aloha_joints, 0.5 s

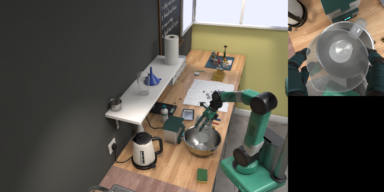R joints 81 -10 128 17 47 67, 159 -307 255, 25 -23 -94, -91 -39 -14, 111, tips 18 -65 147, 18 62 148, -18 63 148, -18 -60 148. Torso joints 823. Camera 997 781 1390, -30 -78 -55, -91 40 -6
[1.422, -0.173, 2.241, 0.291, 0.819, 1.163, 0.88, 0.018, -0.065, 0.147, 0.018, 0.062, 0.148, -0.018, 0.063, 0.148, -0.018, -0.060, 0.148, 0.823]

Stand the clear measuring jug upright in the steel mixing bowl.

[1.434, -0.158, 2.282, 0.303, 0.766, 1.128, 0.76, 0.018, -0.053, 0.150, 0.018, 0.046, 0.150, -0.018, 0.045, 0.150, -0.018, -0.047, 0.150, 0.823]
